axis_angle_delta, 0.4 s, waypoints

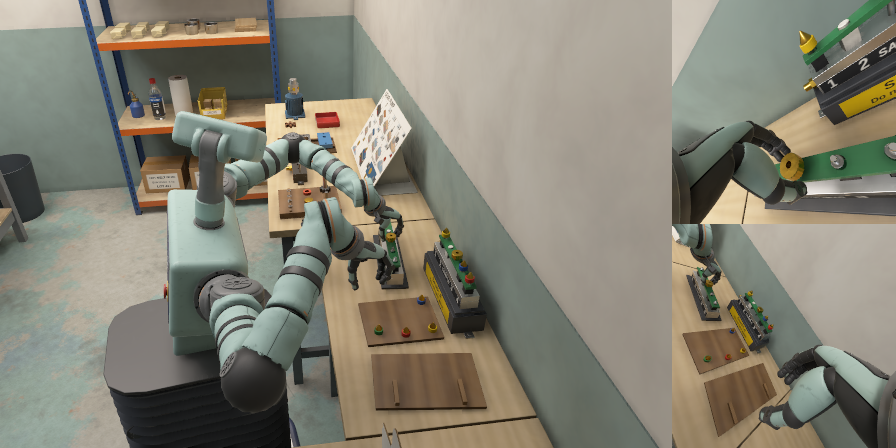R 348 -272 334, 0 0 -100, 98 17 0, 42, tips 13 12 105, 18 66 105, 3 67 105. L 578 178 97, 0 -1 -100, -95 -30 0, 37, tips 12 -14 104, 17 -64 106, 4 -64 105. Base. Camera 76 -1029 1002, 22 80 -55, 96 -27 -1

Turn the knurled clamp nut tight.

right position: 0.0 0.0 0.0; gripper: 4.2; thumb: 0.0 -0.1 0.0; index: 0.0 0.0 0.0; middle: 0.0 0.0 0.0
left position: 0.0 -0.1 0.1; rotation: 0.01 0.01 1.00 25.4; gripper: 3.7; thumb: 0.0 0.0 0.0; index: 0.0 0.0 0.0
base: 0.0 0.0 0.0
